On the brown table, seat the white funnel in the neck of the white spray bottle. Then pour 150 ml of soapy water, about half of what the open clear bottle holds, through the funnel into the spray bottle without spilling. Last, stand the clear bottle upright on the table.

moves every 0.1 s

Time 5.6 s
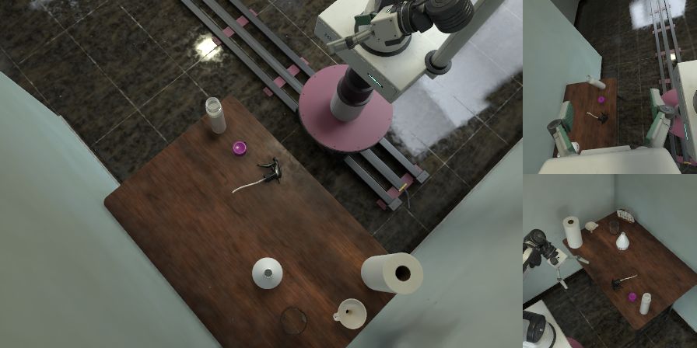C576 R549701387431568523557533575126e610634497

R500500500500500500491
R500503494498502499500
R501508484496504498500
R501515471493507497500
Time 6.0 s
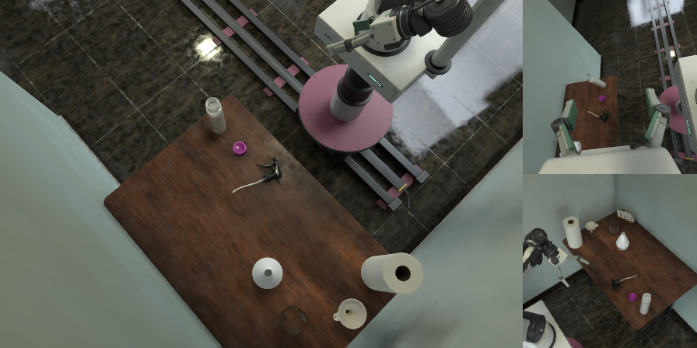C576 R549702384432570523560534572117e610633494

R501521461490510495500
R501524455487513493500
R501524454486515493500
R502523455486516493500
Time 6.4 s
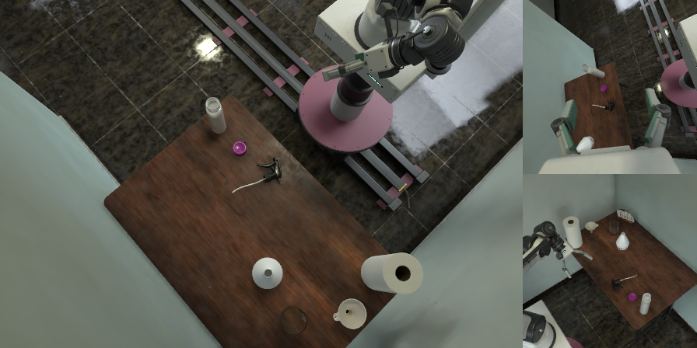C576 R549711368441578522573540555117e608625476

R502522457486516492500
R502521459486516492500
R502520461487516492500
R502519463488517493500
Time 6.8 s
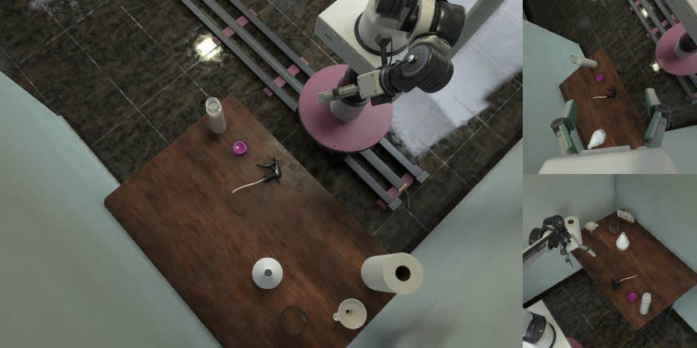C576 R550718354453586520586540532117e606620458

R501519464488517492500
R501518465488518492500
R501517466489518492500
R502517466489518493500
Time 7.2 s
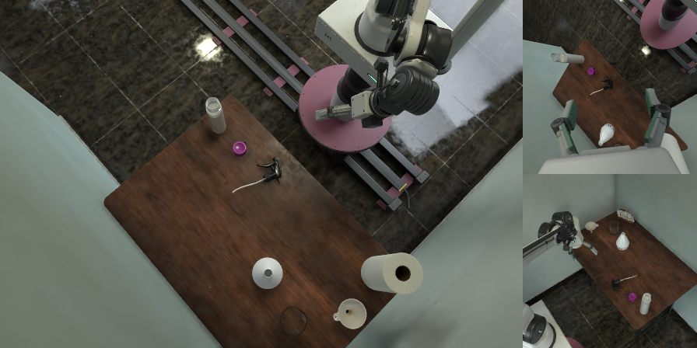C576 R550725341465592517594534507117e603619444

R502517467490518492500
R502517468490518492500
R502517468490518492500
R501516468491518492500
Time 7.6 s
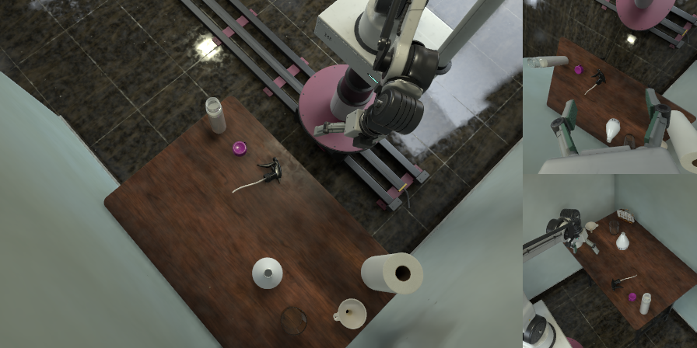C576 R551731329477597512595525481117e599619432

R501515468491519492500
R501515468492519491500
R502516469492519491500
R502516470493519491500
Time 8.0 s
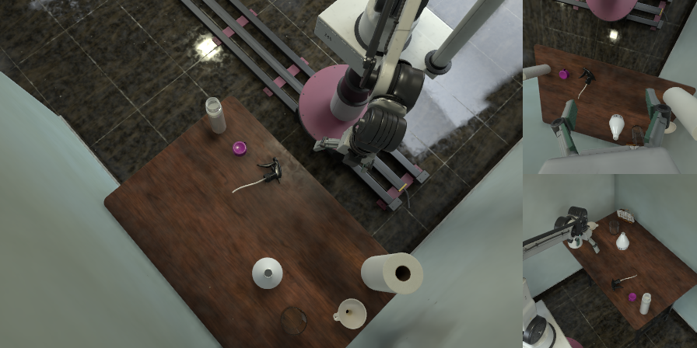C576 R551737318490599506590512457117e595621422

R501515470493519491500
R501515470494519491500
R501515470494519490500
R502515469494519490500
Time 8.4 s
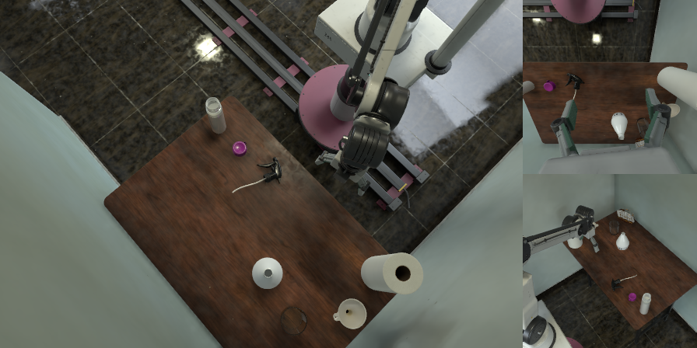C576 R552743307502600499577498436117e591623412

R502515469495519490500
R502515469495519490500
R501515469496519489500
R501515469496519489500
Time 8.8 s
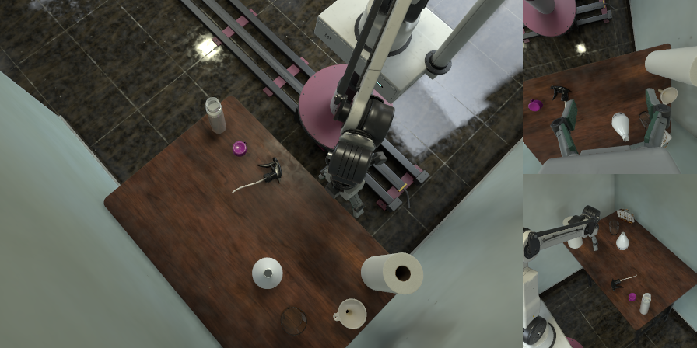C576 R552748296514599492559485420117e586627403

R501515469497519489500
R501515469497519489500
R501515469497518488500
R501516468498518487500
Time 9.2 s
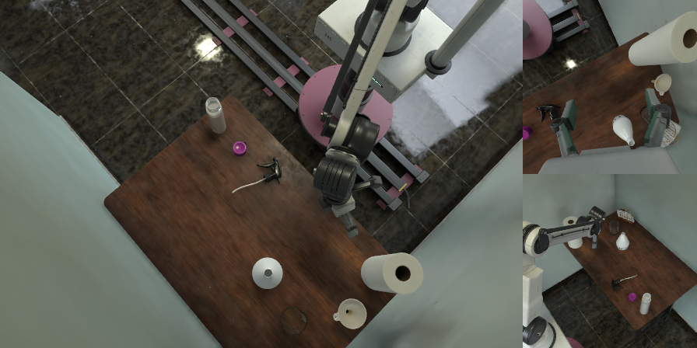C576 R553753284525596484536476410117e581632394

R502516468498518487500
R502516467499518487500
R502516467499518487500
R501517466500518486500
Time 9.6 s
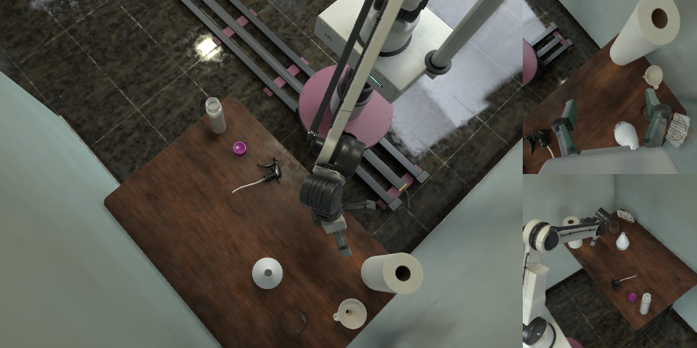C576 R553759272536590476510471405117e576638384

R501518466500517486500
R502518465501517486500
R502518464501516486500
R502519463502516485500
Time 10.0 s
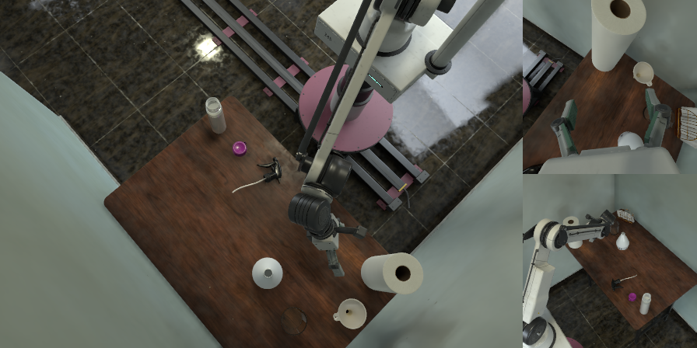C576 R554766260545584469485473405117e571647374

R502519463502516484500
R502521461502516484500
R502522460502515484500
R503523458503514484500
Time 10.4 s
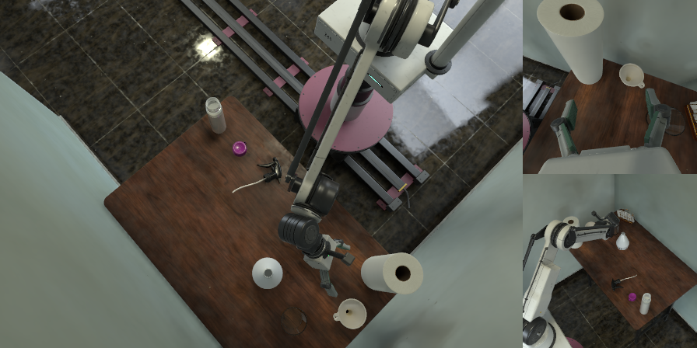C576 R555774245555575462462481409117e566659364

R504524456504513483500
R504526456504512484500
R505527458504511485500
R506525464503509488500
